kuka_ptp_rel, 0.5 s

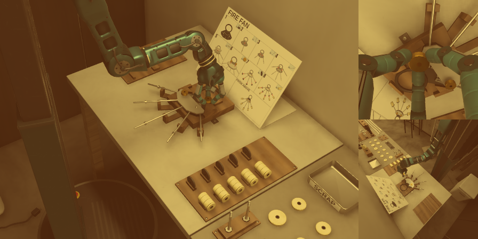R joints -7 8 90 -32 -73 -127, 473 -8 137, -1 -1 -100, -73 69 -1, 21, tips 0 -18 152, 17 10 152, -16 9 152. Torso joints 844. Base. Camera 13 -1200 1324, 20 67 -71, 96 -27 1

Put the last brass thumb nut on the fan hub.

PTP_REL {A1 -6.21, A2 -3.24, A3 -5.55, A4 1.65, A5 11.33, A6 -2.71}
GRIP(6.0)
